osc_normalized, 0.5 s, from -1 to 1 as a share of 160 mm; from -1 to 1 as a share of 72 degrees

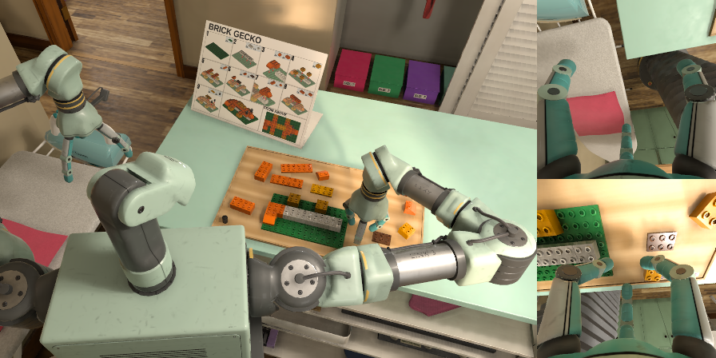R 310 -434 64, 0 1 -100, -83 -56 0, 45, tips 0 -30 146, 28 14 147, -26 16 147. L 450 217 235, 0 0 -100, 0 -100 0, 142, tips 0 82 147, 71 -41 147, -71 -41 147. Base. Camera -279 -141 970, 65 -6 -76, -7 -100 2

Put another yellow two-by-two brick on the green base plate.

[-0.181, -0.137, -0.010, 0.000, 0.000, 0.210, 0.32, 0.000, 0.006, 0.000, -0.008, -0.001, 0.000, 0.003, -0.007, 0.000, 0.000, 0.000, 0.000, 0.000, 0.000, 0.000, -1.00, 0.000, 0.000, 0.000, 0.000, 0.000, 0.000, 0.000, 0.000, 0.000, 0.000, 0.000, 0.000]
